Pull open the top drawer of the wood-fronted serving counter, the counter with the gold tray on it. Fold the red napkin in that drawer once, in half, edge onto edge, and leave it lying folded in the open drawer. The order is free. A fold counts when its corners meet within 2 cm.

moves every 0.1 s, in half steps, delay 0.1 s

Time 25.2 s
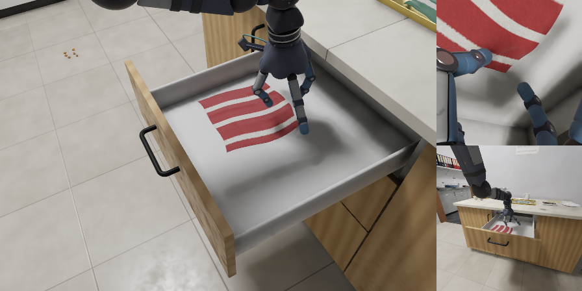C551 R532628393510599502597490521044t500464647i614500629m500525647r386500629e463549375

R503516503495484511500t500511500
R501508502499490506500t500504499m500496498
R498506500499492504500t500510495i497500502m500483492r503500503
R500504498t500503500i501500500m501500500r500500499
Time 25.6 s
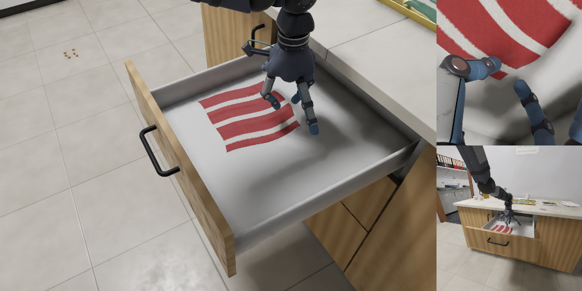C551 R533632394502600500594498535026t500477647i614500629m500519646r386500629e472545378

Rm500504502
R500500500t500500503r499500499
Rt500507497i497500502m500491496r499500499
Rt500501500i500500501m500502501r496500496
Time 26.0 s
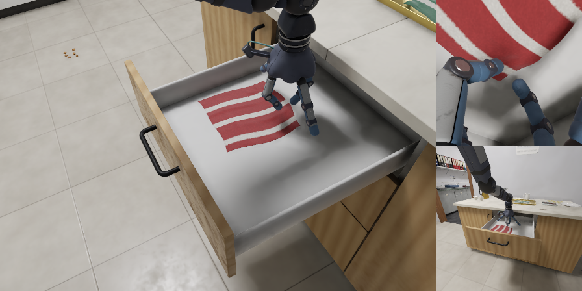C551 R533633394501600500593499537021t500480647i615500629m500517646r389500632e473545378

R501506502
R506522508500498500500
R509534512r498500498
R508534510m500501500
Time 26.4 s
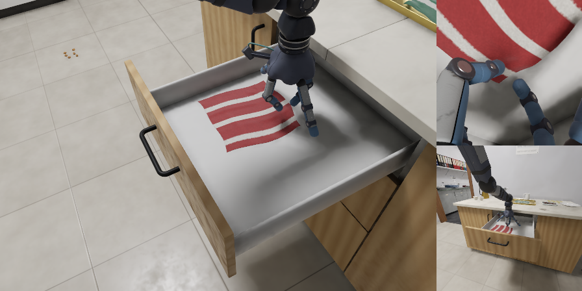C551 R533635395501600500593500537021t500481646i614500629m500518646r388500632e475544379

R503528505
R500520500
R500514500r497500498
hold
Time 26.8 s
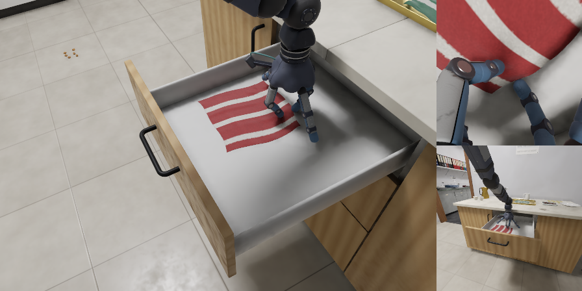C551 R534641396501600500593500538022t500481647i614500629m500519647r390500633e482539381

Rr496500496
hold
hold
Rt500502501m500499501
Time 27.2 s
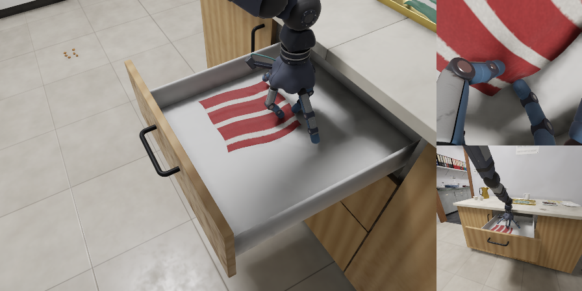C551 R535641396501600500593499538020t500482646i614500629m500518646r387500630e483538381

Rt500504501m500496501
Rt500504500
Rt500505500m500495500
Rt500505500m500495500
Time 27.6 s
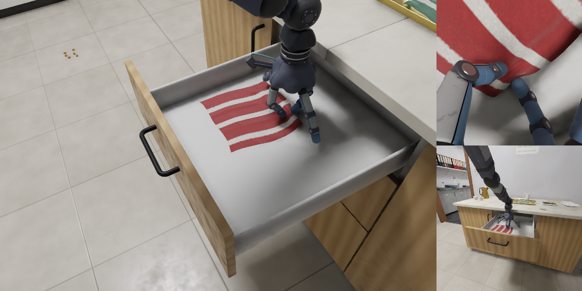C551 R535641396501600500593499538013t500486646i614500629m500515647r386500629e483538381

Rm500496500
Rt500504500m500496500
Rt500504501m500496501
Rm500496501
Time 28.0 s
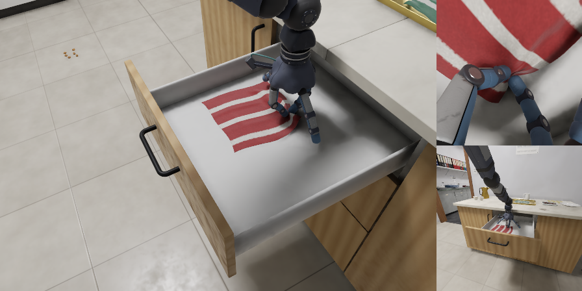C551 R535641396501600500593499538001t500492646i614500629m500509646r386500629e483538381

Rt500499500m500495500
Rt500504498m500494497
Rt500518489i496500503m500476484r503500503
Rt500530479i494500505m500463467r505500504
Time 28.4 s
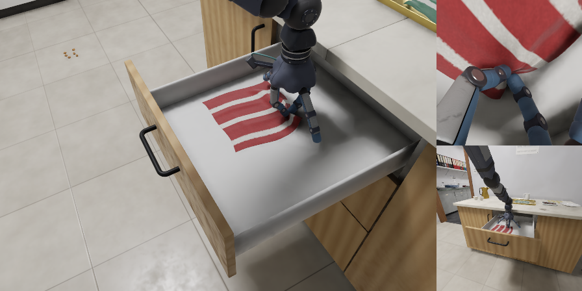C551 R535641396501600500593499538000t500492647i614500629m500507647r386500629e483538381

Rt500535472i494500505m500456456r506500505
R494502499i494500505r506500505
R492492498i494500505r506500505
R489482495i493500505r507500505
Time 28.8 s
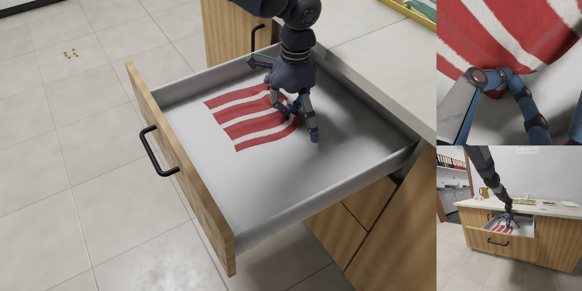C551 R535641396501600500593499538000t500494647i608500634m500507647r391500634e483539381

R489480495i493500504r507500504
R491484496i493500504r507500504
Ri493500504r507500504
Ri493500504r507500504
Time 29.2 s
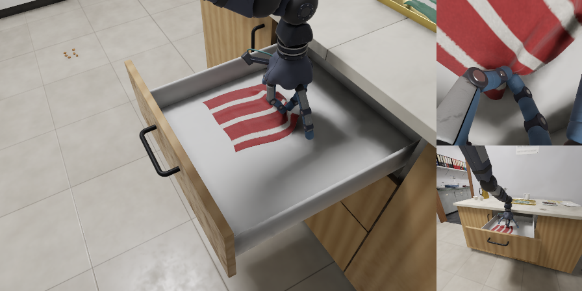C551 R533638395501600500593499537000t500494647i599500640m500507647r400500640e476543379

Ri493500504r507500504
Rr506500503
R496496501500498500500i496500501r505500502
R483484502500494500500
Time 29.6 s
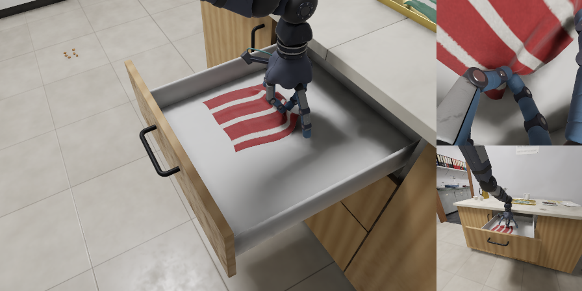C551 R533637395501600500593499538000t500494647i591500645m500507647r408500644e475544379

R467476502500492498500i499500500
R452476503503494497500
R448476504504498493500
R446476504504500491500
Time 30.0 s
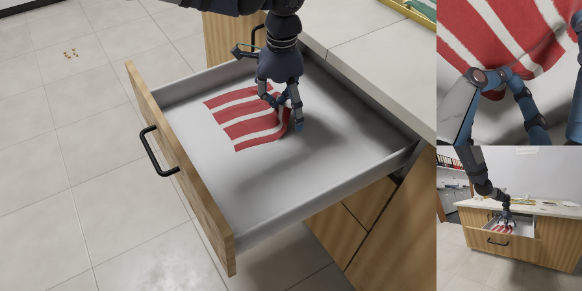C551 R526633396502600501591498542000t500494647i590500645m500507647r411500645e465548377

R444478503504500491500
R443484499507500489500
R441494497507500487500
R442506493508500485500
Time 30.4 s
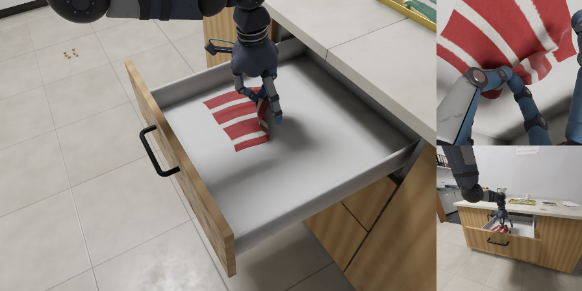C551 R515628396510599504590489542000t500494647i590500645m500507647r411500645e447553371

R445514489508500485500
R449522482508500485500
R459524472508500485500
R477518458508500485500
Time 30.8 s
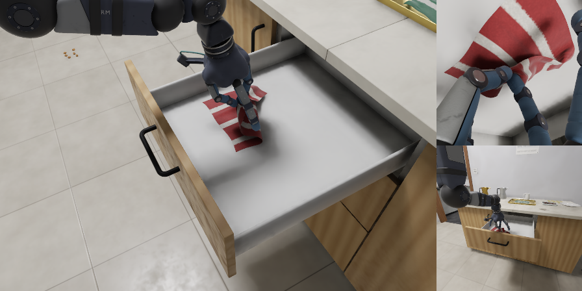C551 R503631394520597510589477541000t500494647i590500645m500507647r411500645e429553365

R490514448505500487500
R490514446504500491500
R485516449503500495500
R485514459501502496500
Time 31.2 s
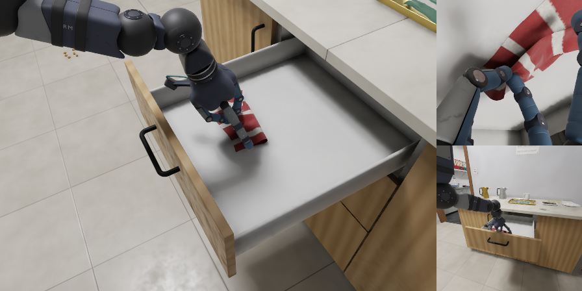C551 R500634384529595514586468540000t500494647i590500645m500507647r411500645e419552367

R488510473
R493506486500500498500
hold
hold
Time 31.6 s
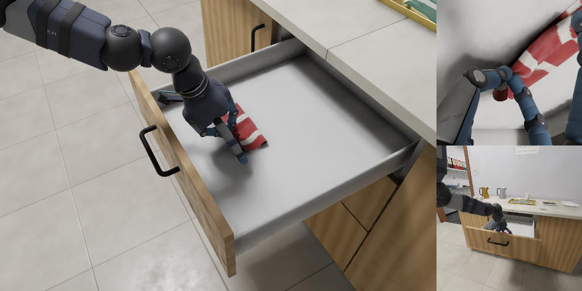C551 R497636377531594515585465539000t500494647i590500645m500507647r411500645e417551371

hold
hold
R500510500500500502500
R503518503
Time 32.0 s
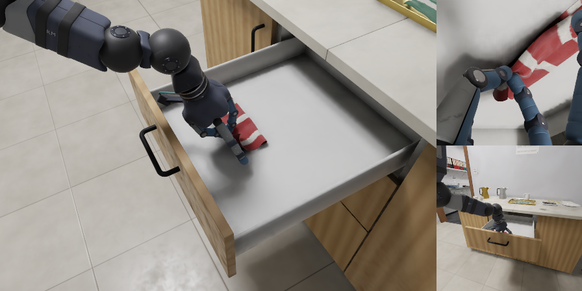C551 R497637377531594515585465539000t500494647i590500645m500507647r411500645e417551371

R512514509500500498500
R517506514501500494500
R517502514
R514502511503500497500
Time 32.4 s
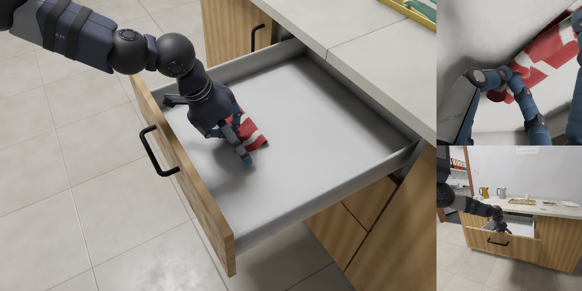C551 R500639380533593515585464539000t500494647i590500645m500507647r411500645e419552369

R509500506
hold
hold
hold
R504490509
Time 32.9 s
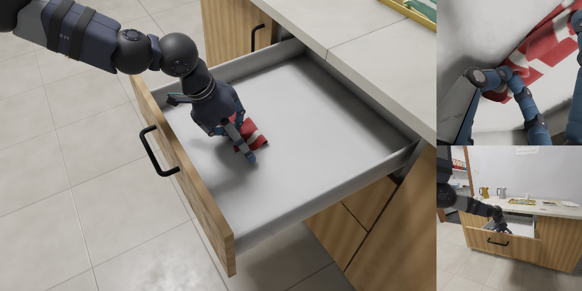C551 R501639381534593517584462538000t500494647i590500645m500507647r411500645e420552369

R508478518
R514466528498500501500
R518456535
R521452540500500502500
